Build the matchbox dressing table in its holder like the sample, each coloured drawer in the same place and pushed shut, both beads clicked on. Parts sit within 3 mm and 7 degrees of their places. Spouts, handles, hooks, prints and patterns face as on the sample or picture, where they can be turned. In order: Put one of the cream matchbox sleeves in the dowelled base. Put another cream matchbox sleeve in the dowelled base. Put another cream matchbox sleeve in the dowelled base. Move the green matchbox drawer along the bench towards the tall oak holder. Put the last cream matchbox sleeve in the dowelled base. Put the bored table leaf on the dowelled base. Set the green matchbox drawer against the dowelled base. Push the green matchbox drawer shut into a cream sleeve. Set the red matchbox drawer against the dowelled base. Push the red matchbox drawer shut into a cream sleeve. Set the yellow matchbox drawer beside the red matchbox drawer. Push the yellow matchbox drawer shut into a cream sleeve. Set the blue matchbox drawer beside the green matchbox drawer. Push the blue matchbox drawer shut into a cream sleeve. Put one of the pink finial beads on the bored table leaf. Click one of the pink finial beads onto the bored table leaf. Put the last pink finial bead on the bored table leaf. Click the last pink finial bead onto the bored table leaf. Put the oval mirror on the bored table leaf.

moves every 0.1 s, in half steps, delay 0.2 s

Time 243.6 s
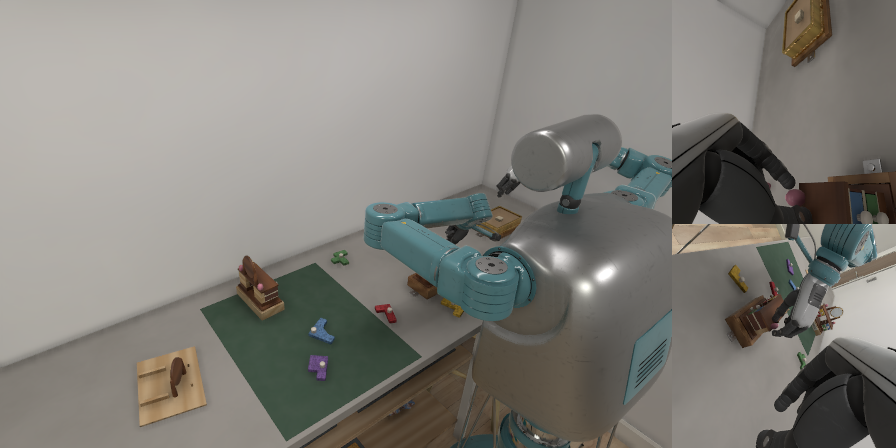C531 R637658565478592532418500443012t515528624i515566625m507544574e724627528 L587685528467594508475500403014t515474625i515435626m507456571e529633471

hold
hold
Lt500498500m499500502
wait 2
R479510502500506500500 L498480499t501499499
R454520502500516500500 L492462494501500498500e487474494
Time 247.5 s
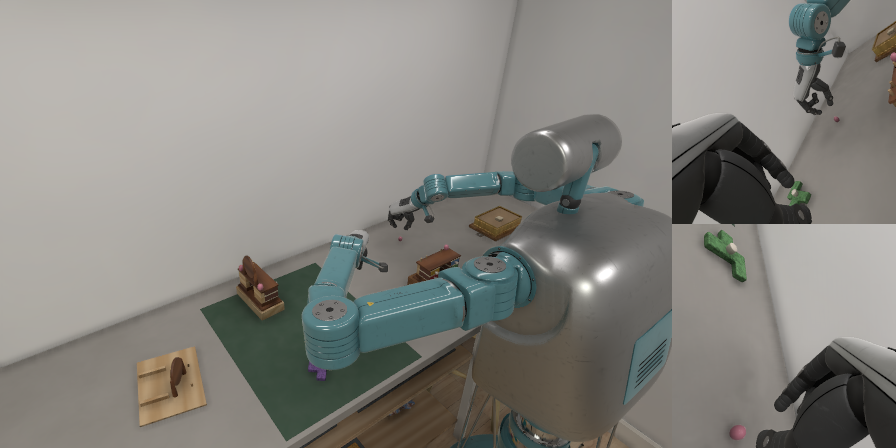C531 R557695572511594533406499535012t515528624i515566625m507544574e647642548 L518673493507593537484537409011t515471625i516435625m506456574e499631382

R505538511
R503534507
R500530503
R500526500e494504498
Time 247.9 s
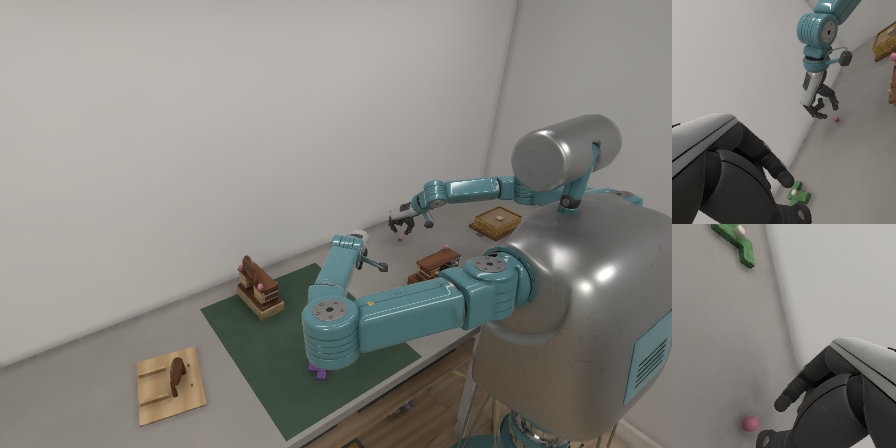C531 R558702575512594532407499536012t515528624i515566625m507544574e648646547 L518673493507593537484537409011t515471625i516435625m506456574e499631382

R500522500e494504498
R500514500
hold
hold
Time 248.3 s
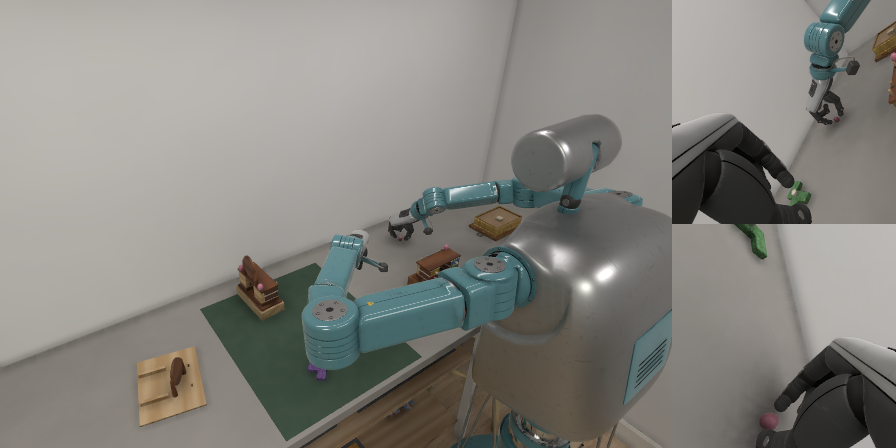C531 R558707575512594532406499535012t515528624i515566625m507544574e647648546 L518673493507593537484537409011t515471625i516435625m506456574e499631382

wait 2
Rt500504500i500495500
hold
Ri501495500
Rt501504500i501494500
